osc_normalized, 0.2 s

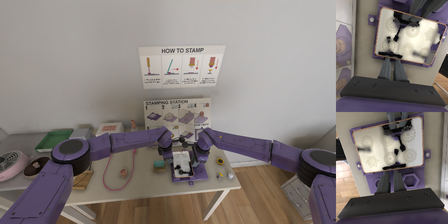R 508 -147 810, -3 19 -98, 100 9 -2, 14. L 530 -17 809, 1 -18 -98, -100 -10 1, 14. Base. Camera 137 -1 1464, 78 -1 -62, -1 -100 0

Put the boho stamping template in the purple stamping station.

[0.001, -0.005, -0.003, 0.000, 0.000, 0.000, 0.70, -0.006, -0.005, -0.011, 0.000, 0.000, 0.000, 0.70, 0.000, 0.000, 0.000]
